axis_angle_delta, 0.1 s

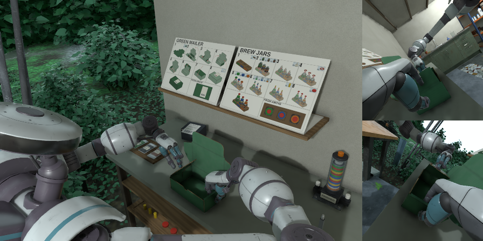R 700 -131 41, 2 9 -100, 17 98 9, 0, tips 22 47 152, 25 72 153, 9 56 77. L 737 111 94, -8 -52 -85, 14 84 -53, 23, tips 22 -27 153, 22 -88 155, 9 -54 93. Camera -79 -652 918, 67 58 -46, 63 -77 -7

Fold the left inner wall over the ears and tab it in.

right position: 0.0 -0.1 -0.6; rotation: -0.17 0.98 0.11 0.4; gripper: 0.1; thumb: 0.1 0.7 -0.2; index: 0.1 -0.7 -0.2; middle: 0.0 0.0 0.1
left position: -0.3 -2.1 -0.2; rotation: -0.98 -0.02 0.19 0.2; gripper: 2.4; thumb: 0.0 0.0 0.0; index: 0.0 -0.1 0.0; middle: 0.0 0.0 0.1
